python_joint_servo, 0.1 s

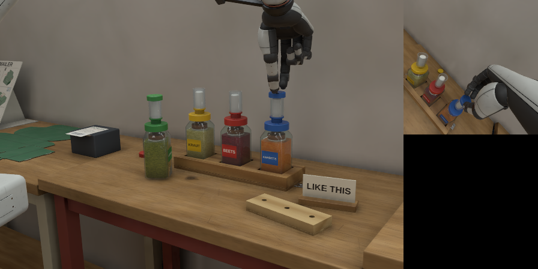R joints 62 36 68 23 68 -92, 526 -563 246, 9 -1 -100, 99 -9 9, 17, tips 22 48 177, 34 86 178, 9 87 178, -14 58 94, -30 55 85. Torso joints 517. Base. Camera -568 -695 393, 93 27 -24, 27 -96 -3
arm.servo_j([1.074, 0.623, 1.180, 0.395, 1.186, -1.607])
arm.gripper.move(0.017)
arm.move_thumb(0.022, 0.048, 0.177)
arm.move_index(0.034, 0.086, 0.178)
arm.move_middle(0.009, 0.087, 0.178)
arm.move_ring(-0.014, 0.058, 0.094)
arm.move_little(-0.030, 0.055, 0.085)
torso.move(0.517)
base.move(0.000, 0.000, 0.000)

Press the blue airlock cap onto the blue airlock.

arm.gripper.move(0.009)
arm.move_thumb(0.022, 0.053, 0.177)
arm.move_index(0.034, 0.081, 0.178)
arm.move_middle(0.009, 0.083, 0.178)
